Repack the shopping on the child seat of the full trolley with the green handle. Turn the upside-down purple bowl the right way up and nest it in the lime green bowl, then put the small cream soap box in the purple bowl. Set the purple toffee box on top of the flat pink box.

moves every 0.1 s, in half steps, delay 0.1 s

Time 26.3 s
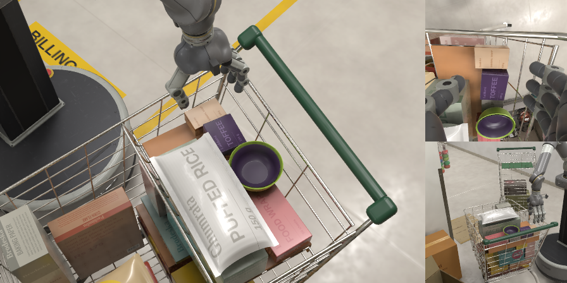C560 R497764436509600499587493550097t500439676i530559678m500559678r470559678e410645466

R495564503508500494500
R496560505
R496560508502500499500
R498558504
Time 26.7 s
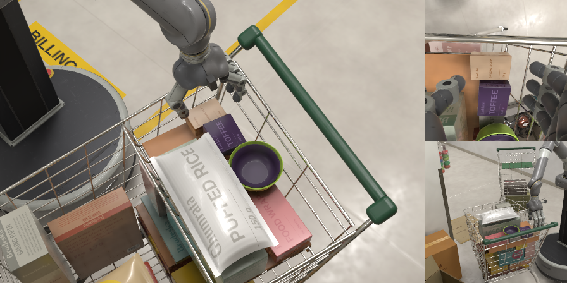C560 R496777437511599504586488549097t500439676i530559678m500559678r470559678e412651461

R497548500
R496540501
R497532500
R499526498
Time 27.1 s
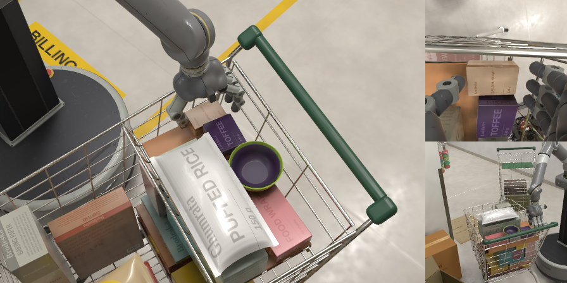C560 R495788438511599505586488549097t500439676i530559678m500559678r470559678e416656458

R499514498
hold
hold
Rt500503500i500496500m500496500r500496500
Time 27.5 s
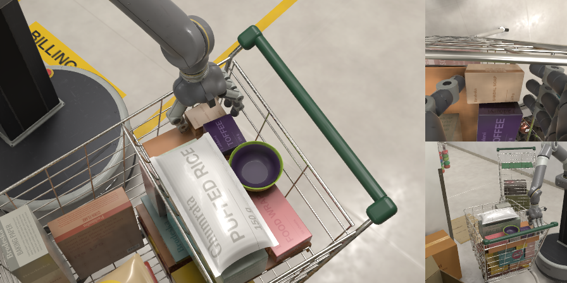C560 R495792437511599505586488549097t500439676i530559678m500559678r470559678e417657457

Rt500510500i500490500m500490500r500489500
Rt500503500i500499500m500499500r500499500
Ri500498500m500498500r500498500
Rt500497500i500499500m500499500r500499500
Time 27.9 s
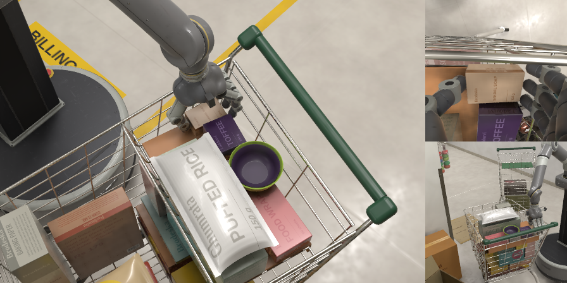C560 R495792437512599504586488549085t500444676i530553678m500553678r470553678e417657457

Rt500502500i500495500m500495500r500495500
Rt500509500i500493500m500493500r500493500
Rt500505500i500496500m500496500r500496500
Rt500501500i500500499m500499500r500499500
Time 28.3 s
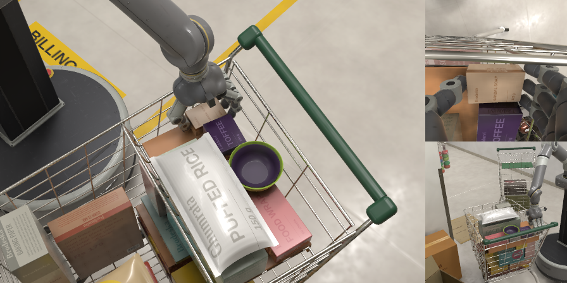C560 R495792437512599504586488549081t500446676i530549678m500550678r470550678e417657457

Rt500504500i500498500m500497500r500497500
R500500500t500510500i500496500m500495500r500495500
Rt500513499i500494500m500494499r500494499
hold
Rt500513498i500493499m500492499r500492499
Rt500512499
hold
Ri500494500
R501496502
R505480504
R507462507
R506444508
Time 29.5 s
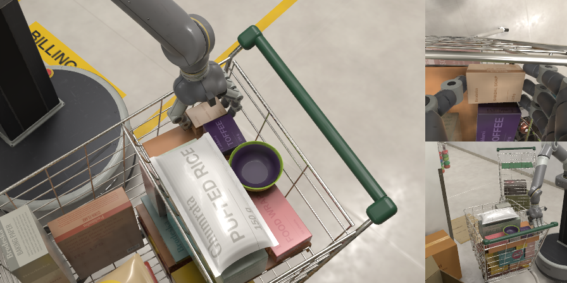C560 R496790438511599504586488549081t500446676i530549678m500550678r470550678e417657458

R503432505500502500500
R504426499500504500500
R510428493502508499500
R522446479501520494500
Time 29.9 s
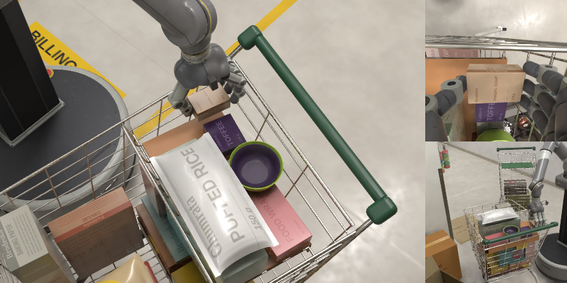C560 R497774439512599504587487547081t500446676i530549678m500550678r470550678e411648463

R535468463500530493500
R540484457500534493500
R540492457500534493500
R538494456499534491500
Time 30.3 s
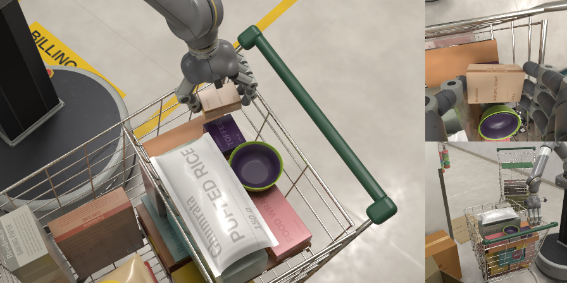C560 R504767432517599501594483529081t500446676i530549678m500550678r470550678e413649463

R534492454498536490500
R531492454499536491500
R531492454500534490500
R530494452499534488500
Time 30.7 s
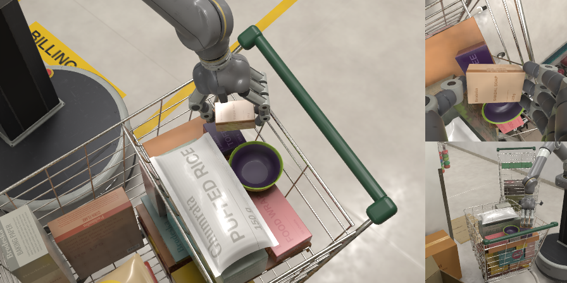C560 R512766422523597495597477503081t500446676i530549678m500550678r470550678e417653463

R527494449498534490500
R529490450499534491500
R526492450499534491500
R522494448499534491500
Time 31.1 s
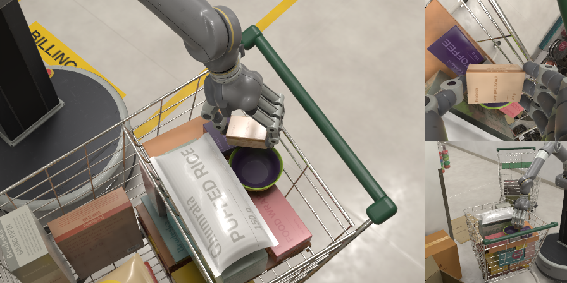C560 R519765410527595489593471477081t500446676i530549678m500550678r470550678e421658462

R519494447499534491500
R520492445498534490500
R519492450499532491500
R511494470498520494500
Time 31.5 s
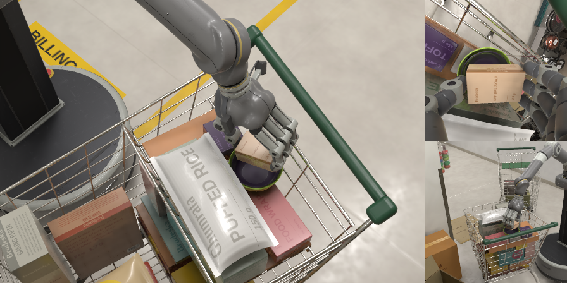C560 R524763398529594480581465453081t500446676i530549678m500550678r470550678e426663462

hold
hold
hold
R499500498
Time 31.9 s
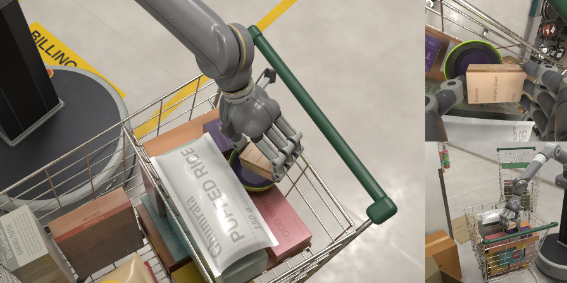C560 R525763394530593477576462446081t500446676i530549678m500550678r470550678e427665462

hold
R499500498
R499500498
hold
hold
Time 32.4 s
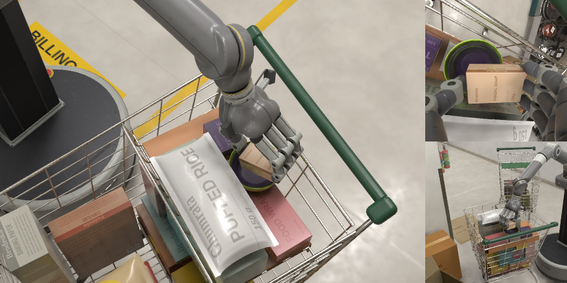C560 R525763394530593477576462447081t500446676i530549678m500550678r470550678e427665461

R498510501
R498520501
R499526498
R499526498
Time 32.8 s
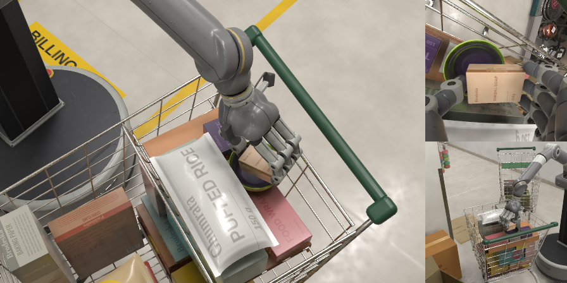C560 R525766394530593477576462447081t500446676i530549678m500550678r470550678e427666461

R500526500
R500522500
R498512501
R499504498t500509500i500495500m500495500r500495500
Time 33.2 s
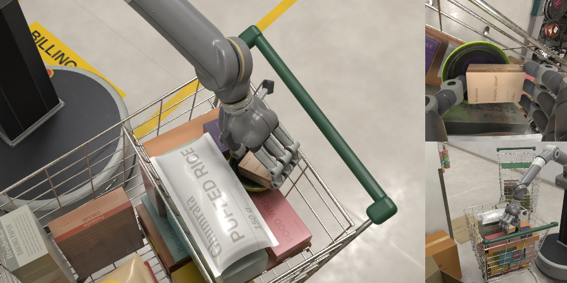C560 R525772394530593477576462447081t500446676i530549678m500550678r470550678e429669460

Rt500503500i500498500m500498500r500498500
R502498499t500499500i500501500m500501500r500501500
R503498498t500498500i500502500m500502500r500502500
R503498498t500497500i500504500m500504500r500504500
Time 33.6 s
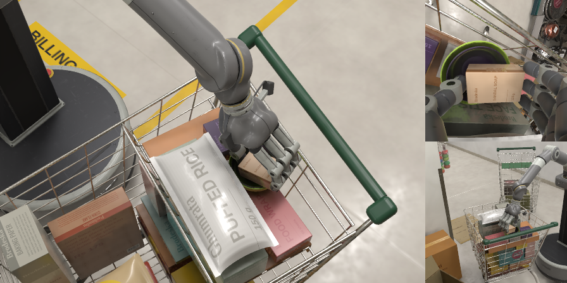C560 R525772393530593477576462447083t500444676i530550678m500551678r470550678e429669460

R502498499t500496500i500505500m500505500r500505500
R500496500t500496500i500506500m500505500r500506500
Rt500496500r500504500
hold
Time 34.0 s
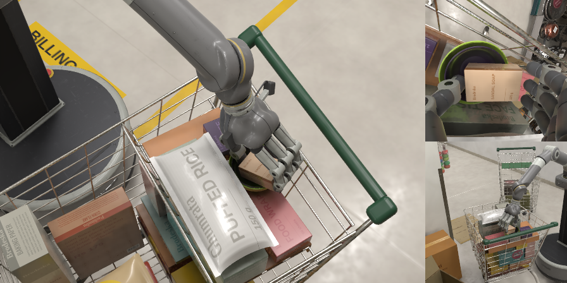C560 R526771393530593477576462447092t500440676i530555678m500555678r470556678e429669460

Rt500498500
Rm500501500
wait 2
R500500503
hold
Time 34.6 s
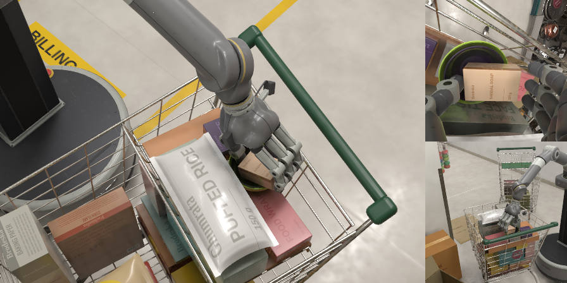C560 R525771393530593477576462447094t500439676i530556678m500557678r470557678e429669460

Rt500500499
hold
hold
R500478503500498500500
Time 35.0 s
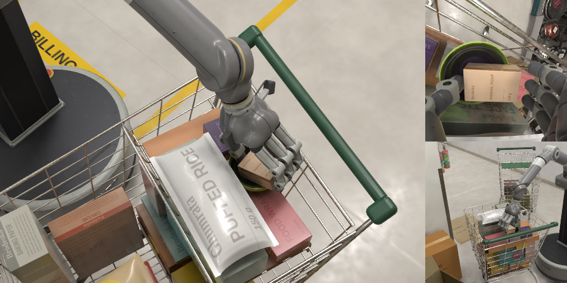C560 R525771393530593477576462447094t500439675i530556678m500557678r470557678e429669460

R500458507498494501500t500501500i500496500m500496500r500496500
R500460524494486502500t500501501i500495500m500495500r500495500
R500474542490476502500m500495500r500495500
R497490548485470503500t500505501i500499500m500499500r500499500
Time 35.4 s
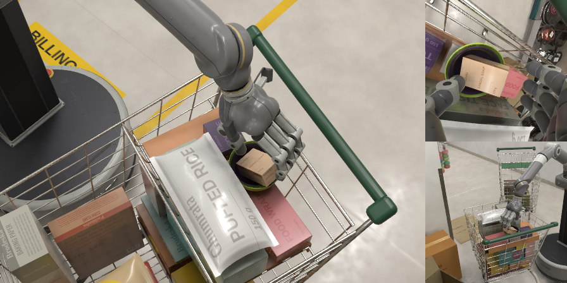C560 R526764397531592477580461454091t500439676i530553678m500553678r470553678e427665462

R493502549485468503500t500509500i500499500m500498500r500498500
R487508548486466505500t500505500i500499500
R484508543486466505500t500504500
R478506542487468502500t500503500i500497500m500497500r500497500
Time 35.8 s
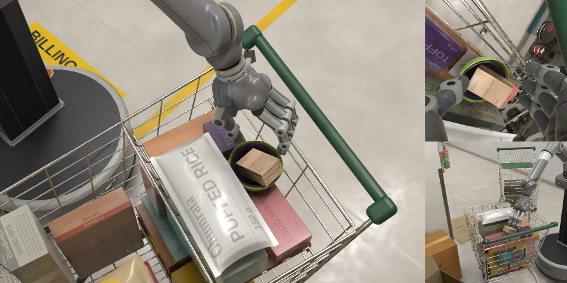C560 R524764408535590475590460481083t500445676i530552678m500552678r470551678e423656467

R474508540487468502500t500501500i500500499m500499500r500499500
R472508537486468505500t500501500i500499500r500501500
R471508535486468505500m500501500r500501500
R468508535487468502500
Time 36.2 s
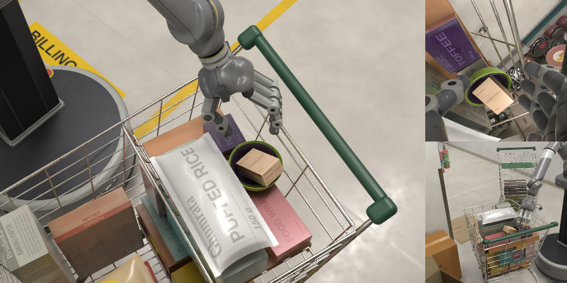C560 R518766416540588474592461509080t500447676i530551678m500550678r470551678e418650470

R464508533487468502500
R458508530486468505500
R454508528486468505500
R451508525485468503500
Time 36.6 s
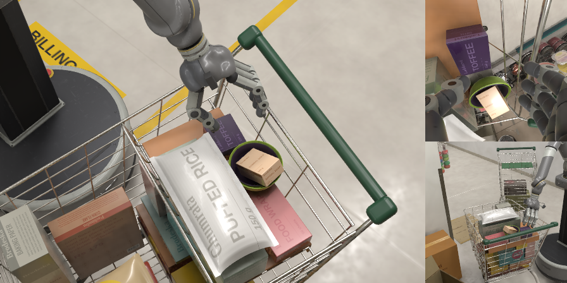C560 R508768425545586475586467539081t500447676i530551678m500551678r470551678e410642472

R451508520488470504500
R470506514494482502500
R491502504
hold
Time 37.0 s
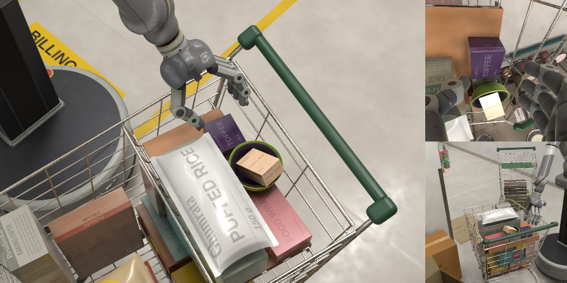C560 R501769428548585476579470553081t500447676i530550678m500551678r470551678e406639472

hold
R499500498
hold
R500500497
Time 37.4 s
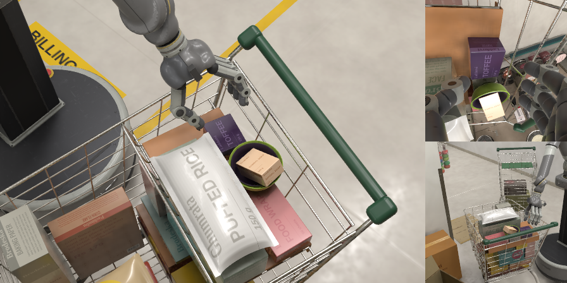C560 R502769428547585477580470553081t500447676i530551678m500551678r470551678e406639472

hold
R499500498
hold
hold
R502516499493500497500
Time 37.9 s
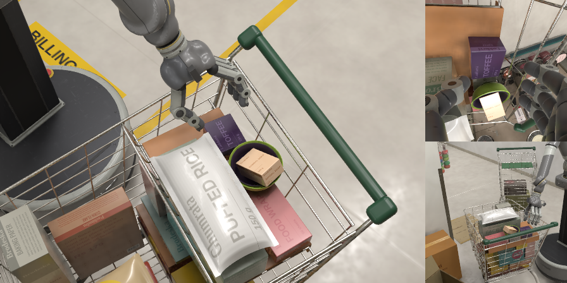C560 R501769427547585477580470553081t500447676i530551678m500551678r470551678e406640471

R505532497489498495500
R508536501487498495500
R505536497487500495500
R507544495489500495500
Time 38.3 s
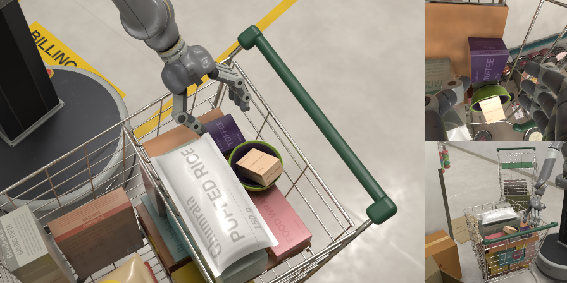C560 R502775427550582472578472555081t500447676i530550678m500551678r470551678e414642478

R507554493
R507550490
R506542491
R503534493
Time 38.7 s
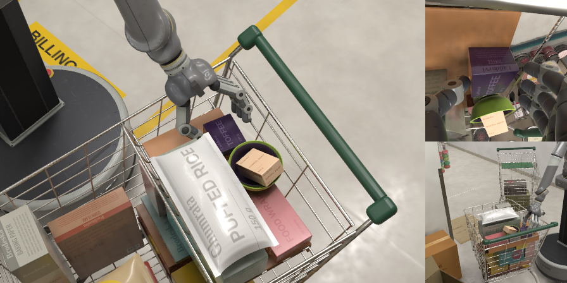C560 R504786425551580468578473557081t500447676i530551678m500551678r470551678e427651483

R504524495499500498500
R502512499
hold
hold
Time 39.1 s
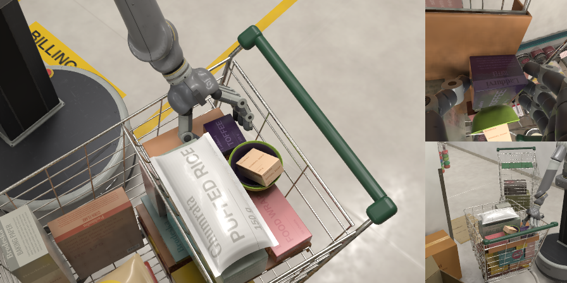C560 R505791424552579468578473557081t500447676i530551678m500551678r470551678e429653483

hold
hold
Ri500494500m500494500r500494500
Ri500499500m500499500r500499500
Rt500504500i500499500m500499500r500499500
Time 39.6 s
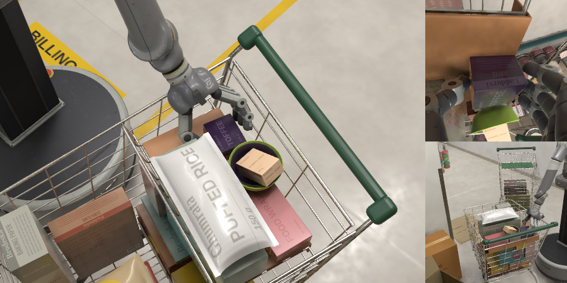C560 R505791424552579467578473557078t500447676i530548678m500548678r470548678e429653483

Rt500508500i500499500m500499500r500499500
R500502500t500511499i500497500m500497500r500497500
hold
Rt500510499i500493500m500493500r500494500
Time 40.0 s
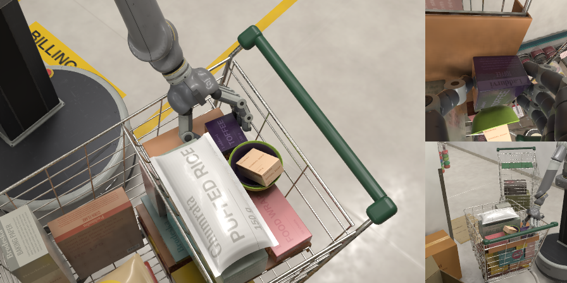C560 R505791424552579468578473557072t500453676i530548678m500548678r470547678e429653483

Rt500509499i500492499m500492499r500494499
Rt500509499r500494499
R499500498t500510499i500493499
Rr500495500
Rm500494500
hold
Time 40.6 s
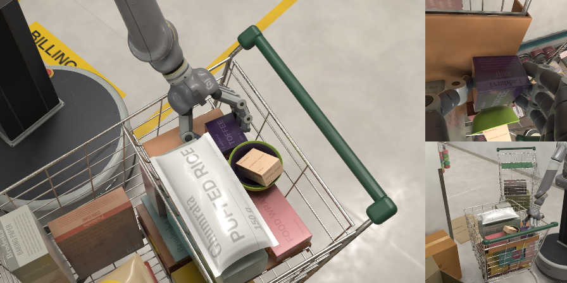C560 R505791424552579468578472557069t500453676i530546678m500546678r470545678e429653483

R498494501
R498478504
R499458508
R497442510
R495434511
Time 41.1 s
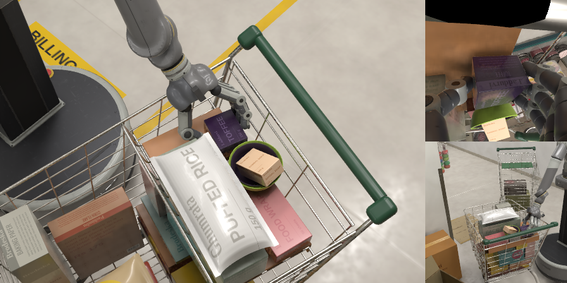C560 R505786425552579468578472557069t500453676i530545678m500545678r470544678e426650484

R499430508
R505428504500502500500
R521430495500508500500
R538436481500516500500
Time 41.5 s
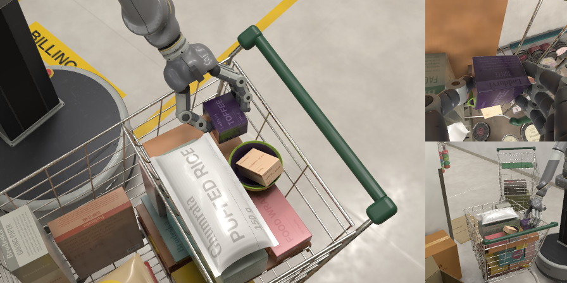C560 R504771427552579467578472556069t500453676i530545678m500545678r470544678e416641485

R558448464500524500500
R569460449500530500500
R572470439500532500500
R569474432500534500500
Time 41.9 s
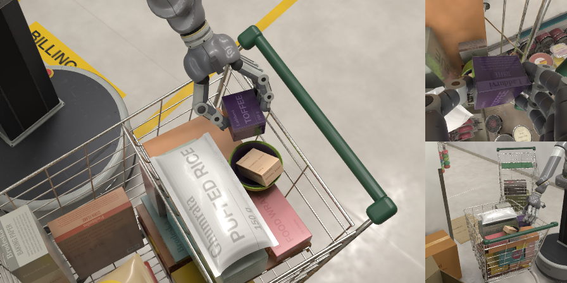C560 R516759419545579459586472542069t500453676i530545678m500545678r470544678e420643488

R561478427497534500500
R553484423497534500500
R546490423499532498500
R541494422499530498500
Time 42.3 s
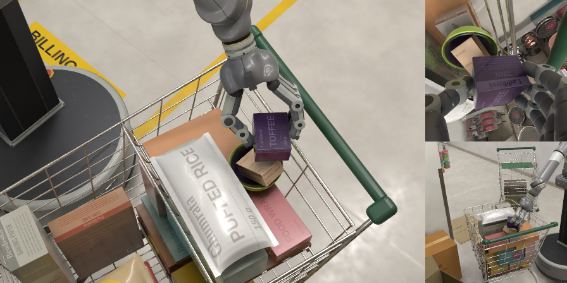C560 R529755403532580449595473518069t500453676i530545678m500545678r470544678e433656486

R531498429497526500500
R524504437497524500500
R519506440499522498500
R514516446499518498500
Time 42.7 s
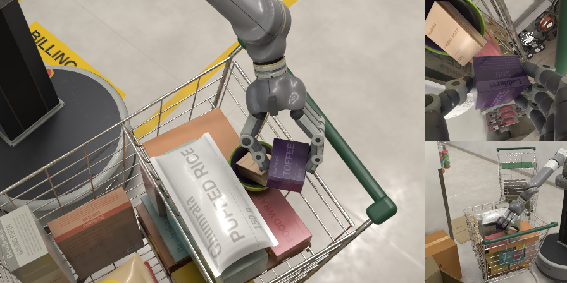C560 R537755385519580443596473495069t500453676i530545678m500545678r470544678e444680476

R509526454497514500500
R510530461497512500500
R505542469
R502558479499504498500
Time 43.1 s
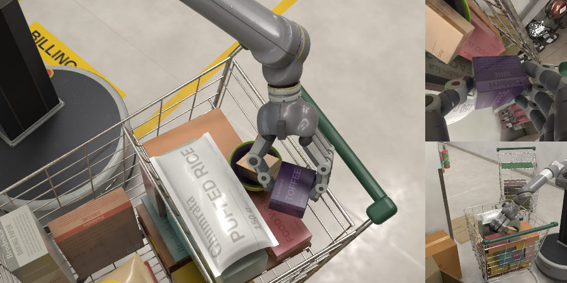C560 R539760376513580441595473485069t500453676i530545678m500545678r470544678e446697469

R500542490
R503516498
hold
R497498500
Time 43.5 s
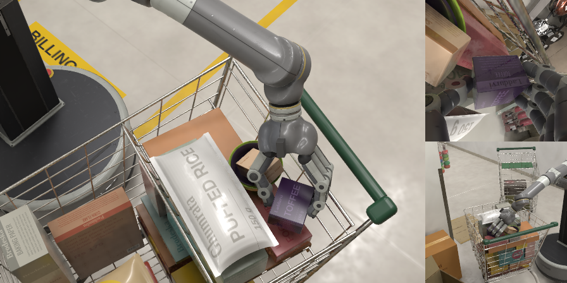C560 R539769374512580441595473483069t500453676i530545678m500545678r470544678e446707465

hold
hold
hold
hold
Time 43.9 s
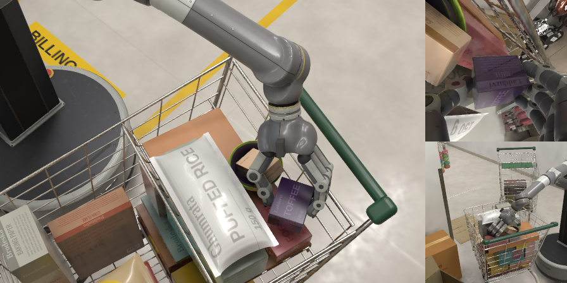C560 R539769373512579441595473483069t500453676i530545678m500545678r470544678e446706466

R501498502
R501496502
hold
hold
R494514495498500501500
